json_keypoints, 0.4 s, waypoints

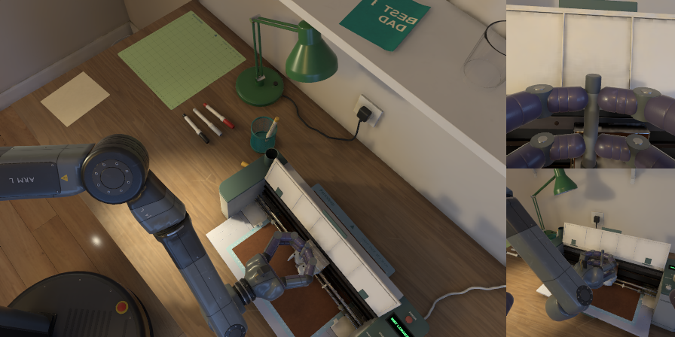R 589 -94 405, 40 89 -23, 92 -40 3, 151, tips 22 -87 176, 22 87 176, -22 87 176, -22 -87 176. L 809 269 154, 79 61 1, 61 -79 2, 6, tips 22 14 155, 22 -11 155, -22 -13 155, -22 13 155. Camera 656 2 1122, 0 44 -90, 100 5 3
{"right": {"points": [541.1, -200.4, 431.9, 510.5, -59.3, 402.0, 667.3, -128.1, 407.7], "thumb": [22.1, -87.4, 176.0], "index": [22.1, 87.2, 176.1], "middle": [-22.1, 87.2, 176.1], "ring": [-22.1, -87.2, 176.1]}, "left": {"points": [713.7, 196.4, 152.5, 816.8, 259.1, 154.1, 801.0, 279.7, 153.4], "thumb": [22.1, 13.7, 155.4], "index": [22.1, -11.5, 154.6], "middle": [-22.1, -12.6, 154.9], "ring": [-22.1, 12.8, 155.1]}}

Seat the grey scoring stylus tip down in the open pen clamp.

{"right": {"points": [541.0, -200.1, 432.0, 510.5, -59.0, 402.0, 667.2, -127.9, 407.8]}, "left": {"points": [714.2, 197.0, 147.1, 815.6, 262.0, 148.7, 803.4, 277.9, 148.2], "thumb": [22.1, 9.0, 152.1], "index": [22.1, -4.5, 150.6], "middle": [-22.1, -2.6, 149.7], "ring": [-22.1, 2.3, 149.6]}}
